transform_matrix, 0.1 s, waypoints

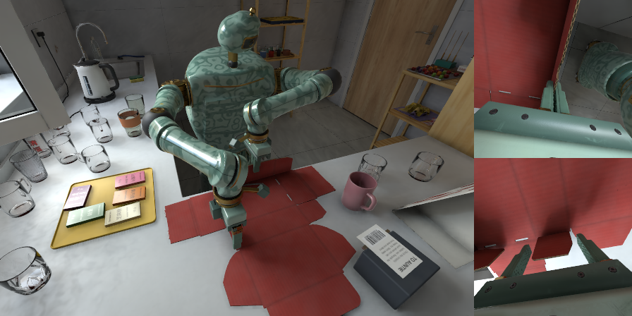R 701 -196 848, 0 0 -100, 100 4 0, 90. L 506 -38 861, 0 0 -100, -100 -1 0, 2. Base. Camera 1051 -296 1369, -75 26 -61, 34 94 -1
right matrix: -0.039 0.999 -0.002 0.701 0.999 0.039 -0.002 -0.196 -0.002 -0.002 -1.000 0.848; gripper: 0.090
left matrix: 0.012 -1.000 0.005 0.506 -1.000 -0.012 -0.004 -0.038 0.004 -0.005 -1.000 0.861; gripper: 0.002
base: 0.000 0.000 0.000

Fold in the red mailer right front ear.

right matrix: -0.039 0.999 0.000 0.694 0.999 0.039 -0.004 -0.212 -0.004 0.000 -1.000 0.848
left matrix: 0.001 -1.000 0.012 0.497 -1.000 -0.001 0.002 -0.054 -0.002 -0.012 -1.000 0.858; gripper: 0.000
